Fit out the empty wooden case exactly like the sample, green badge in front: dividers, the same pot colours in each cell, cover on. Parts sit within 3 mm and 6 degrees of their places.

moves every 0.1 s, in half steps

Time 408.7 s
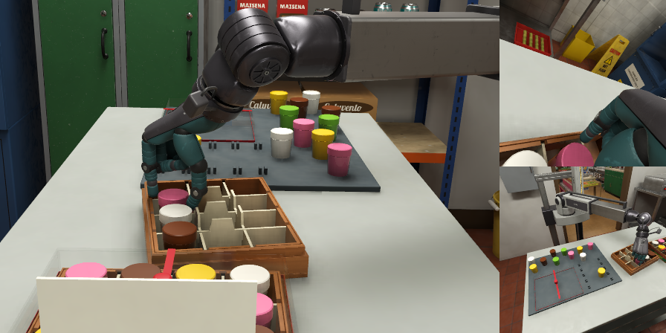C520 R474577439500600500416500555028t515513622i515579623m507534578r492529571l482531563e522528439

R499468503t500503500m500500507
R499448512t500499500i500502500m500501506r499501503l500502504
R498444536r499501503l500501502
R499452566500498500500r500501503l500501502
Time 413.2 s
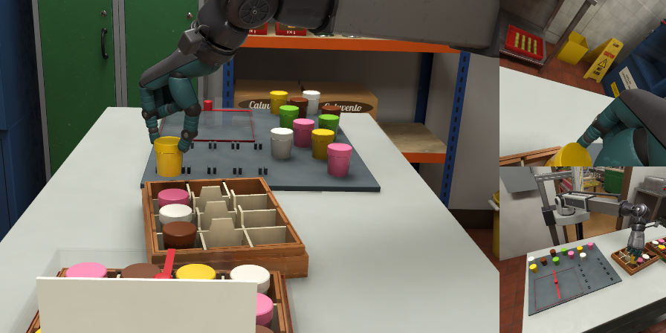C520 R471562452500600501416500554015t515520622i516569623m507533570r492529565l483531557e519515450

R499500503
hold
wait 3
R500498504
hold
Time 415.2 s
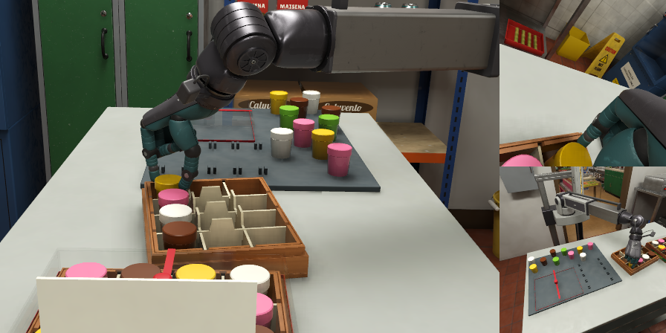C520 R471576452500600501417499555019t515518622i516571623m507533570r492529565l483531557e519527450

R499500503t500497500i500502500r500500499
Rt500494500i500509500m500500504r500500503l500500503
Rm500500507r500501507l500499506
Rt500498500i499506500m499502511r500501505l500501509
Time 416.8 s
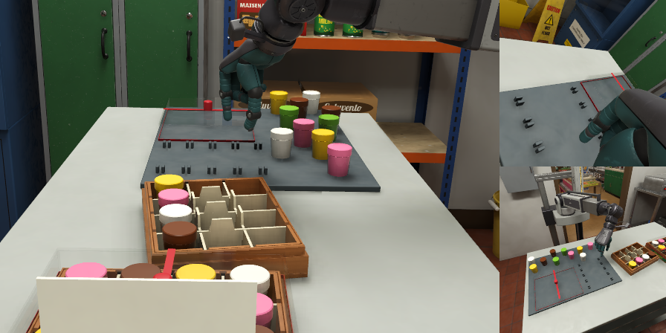C520 R496563490500600499447500585028t515515622i515580623m506536587r491531578l482532569e538516476

R566500604502542499500
R568500605502542499500
R567502602501540497500
R565506603501536497500
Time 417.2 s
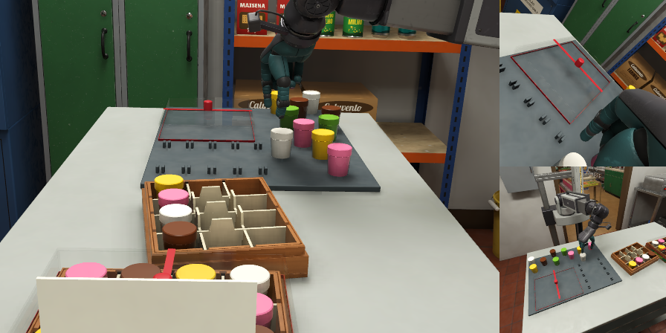C520 R511563512499600499475501597030t515513622i515581623m506537587r491532578l481532570e546516491

R562510597501530497500
R554514583502524499500
R540518566502516499500
R525524542
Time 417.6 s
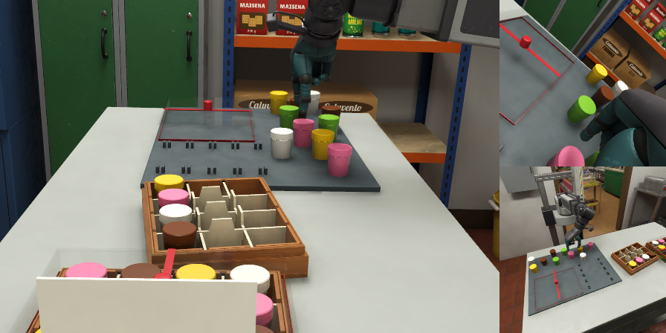C520 R523566530499600499492501600031t515513622i515581623m506537587r491532578l481532570e554519505

R512522523
R504512509
hold
hold
hold
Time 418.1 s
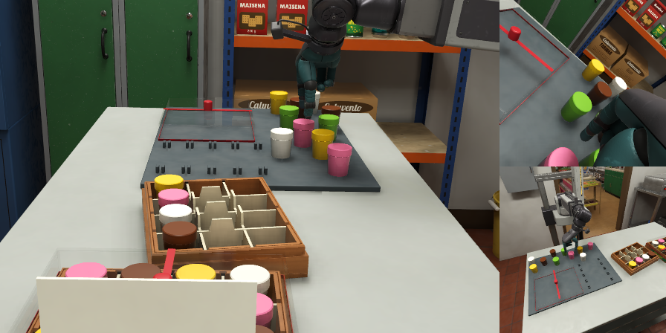C520 R525569532500600500493500600031t515513622i515581623m506537587r491532578l481532570e555521507

hold
hold
R498502501
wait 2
R496508500
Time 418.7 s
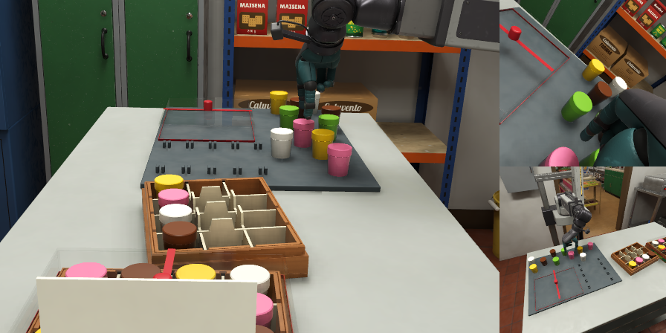C520 R525569532500600500493500600031t515513622i515581623m506537587r491532578l481532570e555521507

R496518500t500502500i500498500
R496526502t500506500i500494500
R498528501t500509500i500491500
R498522501t500510500i500490500
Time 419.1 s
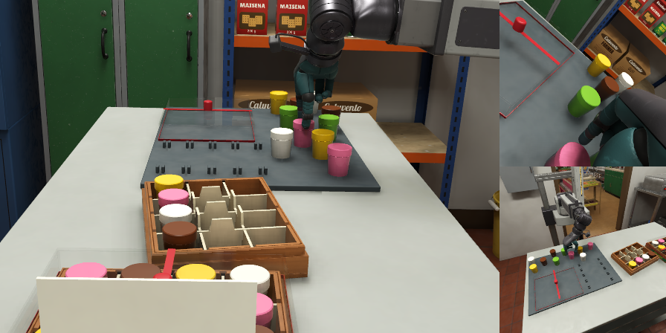C520 R524575532500600500493500600020t515520622i515574623m506537587r491532578l481532570e555525507

R498514501i500495500
Rt500494500i500498500
Rt500502498i501491499m500499498r500499498l501500499
Rt501511496i502483497m500498496r500499496l502499496
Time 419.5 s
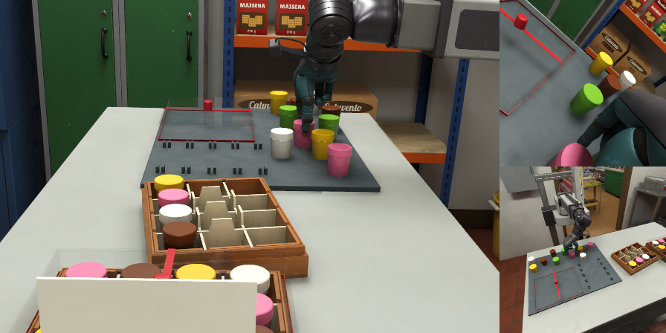C520 R524576532500600500493500600019t515519622i516570623m506536586r491531578l482532570e555527507

Rt502519495i503479495m500498496
R500496500i502482495m500498496r500499496l502500496
R500474500t501522494i502479495m500498496r500499496l502500496
R498448501t502522494i502480495m500498496r500499496l501500496
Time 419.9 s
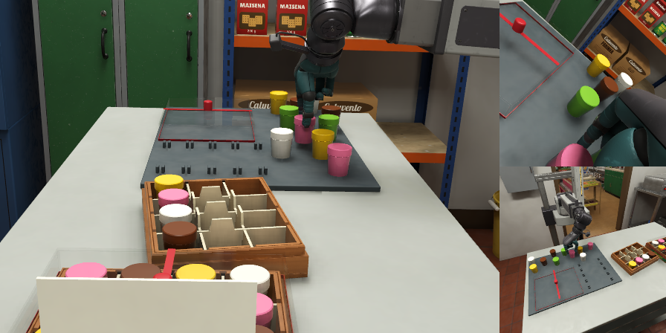C520 R524572532500600500493500600016t515520622i515568623m507533581r492530573l483531564e555525507

R497428499m500499496r500499496l501499496
R496422491501500497500m500499496r500499496l500499496
R488436462501496497500i503479495m500499496r500499496
R477456429500490500500m500499496r500499496l500500498
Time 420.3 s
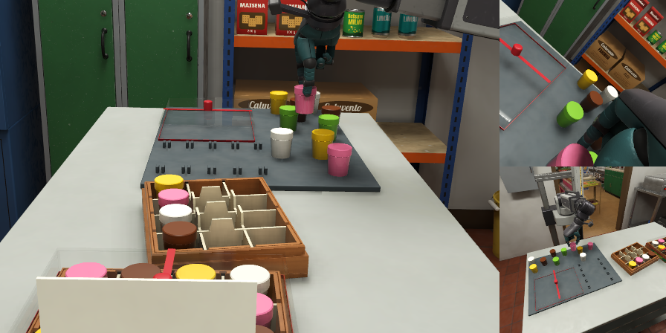C520 R523557526500600500491500600015t515520621i515568623m507532576r492529569l483530559e553513503

R469476400500484500500m500499496r500500496l501501498
R466490384500478500500
R465498376498472501500m500500497r500500496
R463502372498468501500
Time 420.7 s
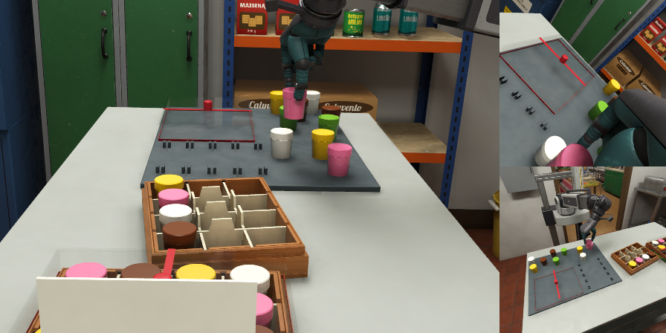C520 R516555501500600501473499596015t515520621i515568623m507532572r492529566l484531557e551510485

R463502372497466499500
R464502374497464499500m500501498
R463500376498464501500
R462500375498462501500
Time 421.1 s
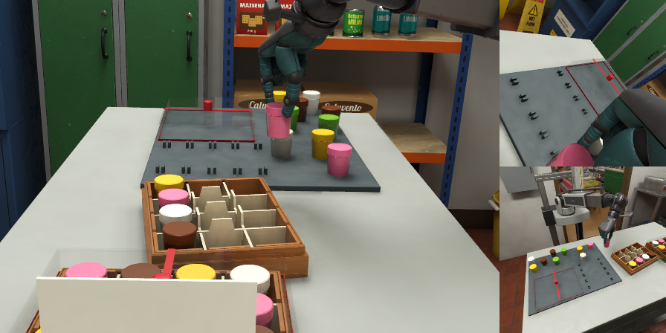C520 R508555473500600501449499586016t515520621i515568623m507533570r492528565l484531557e548509464

R464500374496462502500
R464502374496464502500
R465502376497466499500
R462500375497466499500
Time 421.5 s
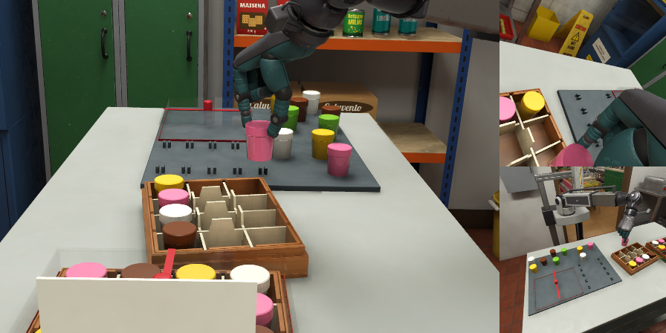C520 R501555446501600501429500570016t515520621i515568623m507533570r492528565l484531557e545509444

R463502376496468502500
R464506378496472502500
R468514394498480501500
R475524413498486501500
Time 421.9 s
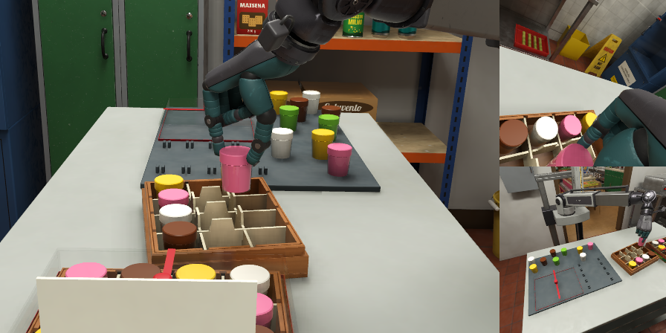C520 R494557421500600501418500557016t515520621i515568623m507533570r492528565l484531557e539510426

R483532442
R490532472
R495520493
R498506501
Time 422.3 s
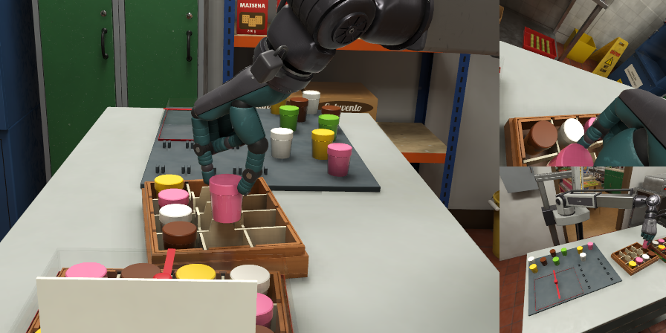C520 R493562415500600500416500555016t515520621i515568623m507533570r492528565l484531557e537515419

hold
hold
R499512503
R499526503
R499542503
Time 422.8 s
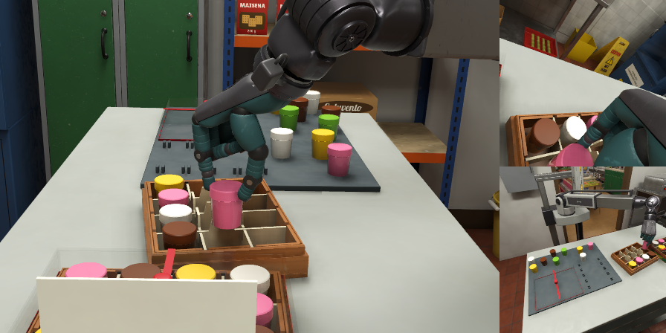C520 R493565415500600500416500555016t515520621i515568623m507533570r492528565l484531557e537517419

R499550503
R499548503t501521495
R499540503t501516497i503484497
R499526503t500505499i501495499r500500499l500500501
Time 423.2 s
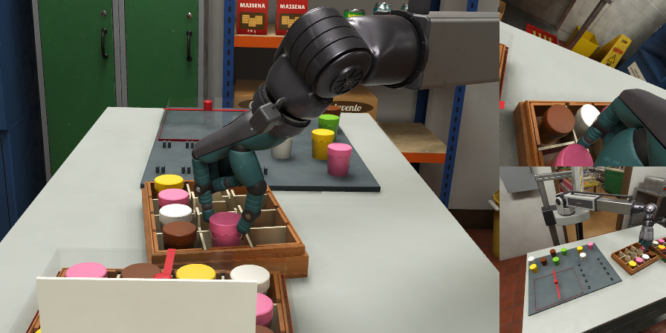C520 R493575415500600500416500555016t515520622i515569623m507533570r492528565l484531557e538526419

R499514503t501500500i500501500r500500501l500500501
Rt500499500r499500500l501500500
Rr500500499l501500500
Rt500499500i500501500r500500499
Rt500497500i500503500
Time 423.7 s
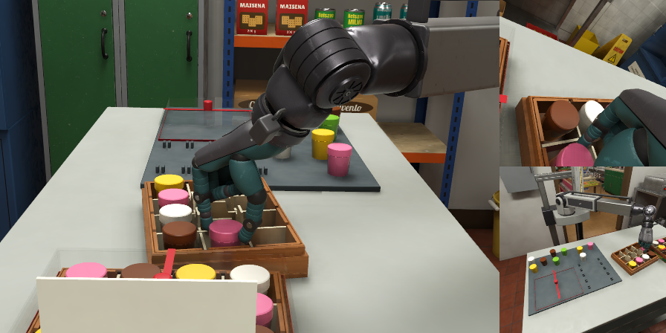C520 R493577415500600500416500555020t515517622i515571623m507533570r492528566l484531556e538527419

Rt500495500i499509500m500500504r500500503l500499503
Rt500496500i500507500m500501505r500501506l499500508
R498496501i500505500m500502511l499500507
R500476500m500501506l499503507
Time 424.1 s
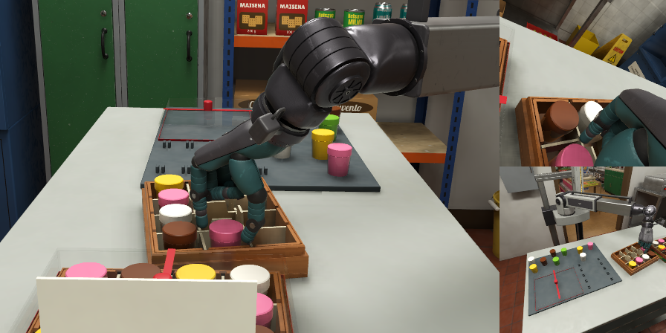C520 R493576415500600500416500555028t515513622i515579623m507534578r492529572l483530563e538527419

R501454506t500498500i500503500m500500507r499501503l500502507
R501444528t500499500m499501506r499501503l500501506
R501446552t500501500r500501503
R502464584500496500500r500501503l500501502
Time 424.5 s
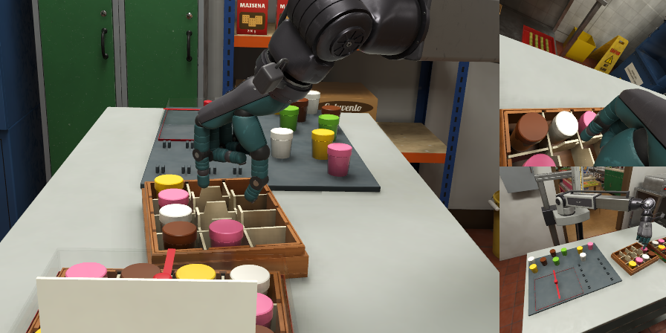C520 R493565423500600499416500555030t515513622i515581623m506535585r492531576l482532569e538518424

R503480610500494500500m500501502l500501502
R507492624500492500500m500502502
R507496626500490500500
R507500626502490499500m500501501
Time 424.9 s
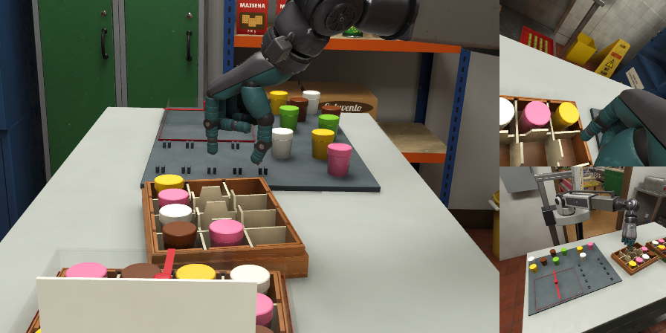C520 R495563449500600499413500549030t515514622i515581623m506536587r492531578l482532570e542516448

R508500628502490499500
R512500626500490500500
R514500625500488500500
R514500625502488499500
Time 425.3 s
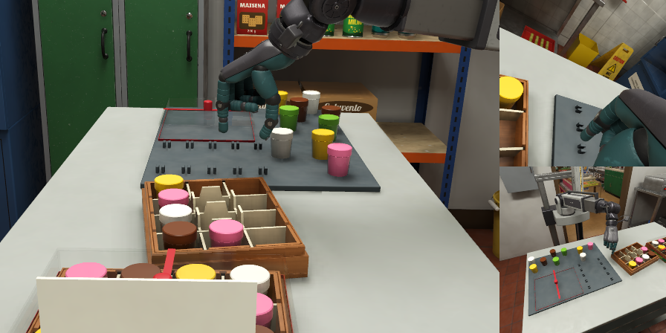C520 R497563476500600499409501541030t515514622i515581623m506536587r492531578l482532570e547516474

R515500624502488499500
R518500625500488500500
R520500625500488500500
R522500624501488502500
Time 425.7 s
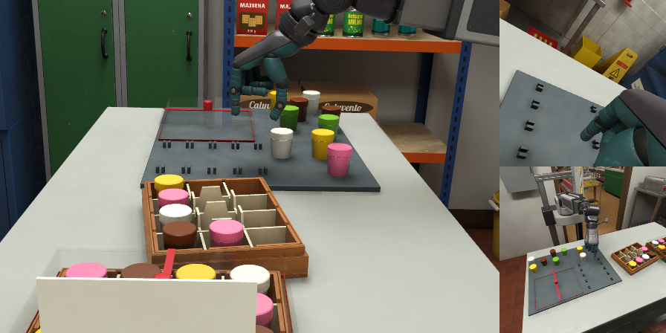C520 R501563503500600499405501532030t515514622i515581623m506536587r492531578l482532570e553516498

R525500622501488502500
R529500621502488499500
R530500622502488499500
R534500623502488499500
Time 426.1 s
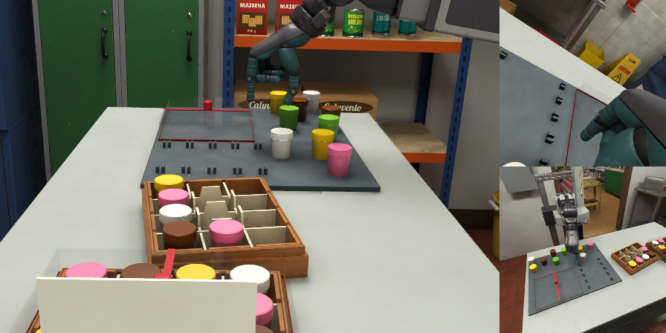C520 R508563529500600499403500522030t515514622i515581623m506536587r492531578l482532570e560517522

R537500619502488499500
R541502618500490500500
R541502618500492500500
R541502618502492499500
